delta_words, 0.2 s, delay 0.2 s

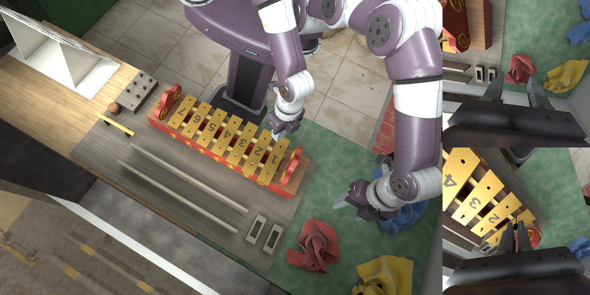R 211 725 319, 6 99 -11, 86 0 52, 11. L 363 669 88, -6 99 -8, 87 1 -49, 50. Base. Camera 1675, 4 93 35, 100 -5 0

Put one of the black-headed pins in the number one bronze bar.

R right 22 down 8 near 15 tipnear 1 cw 1 tipright 1 close 11 L right 0 B500500500
